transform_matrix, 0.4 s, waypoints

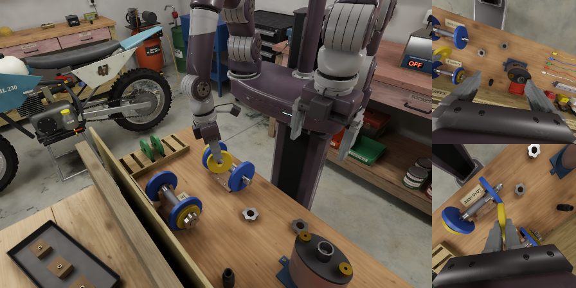R 379 -29 1045, -8 20 -98, 57 81 12, 12. L 352 252 1221, 0 0 -100, 0 100 0, 94. Base. Camera 785 401 1554, -54 -57 -62, -70 71 -5
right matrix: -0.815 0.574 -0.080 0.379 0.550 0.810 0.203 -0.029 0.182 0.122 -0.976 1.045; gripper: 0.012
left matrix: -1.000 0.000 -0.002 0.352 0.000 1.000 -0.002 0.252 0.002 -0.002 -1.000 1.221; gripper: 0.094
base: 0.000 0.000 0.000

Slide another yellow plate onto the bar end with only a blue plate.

right matrix: -0.959 0.255 -0.127 0.344 0.243 0.965 0.101 0.064 0.148 0.066 -0.987 0.991; gripper: 0.000
left matrix: -1.000 0.000 -0.002 0.352 0.000 1.000 -0.002 0.253 0.002 -0.002 -1.000 1.221
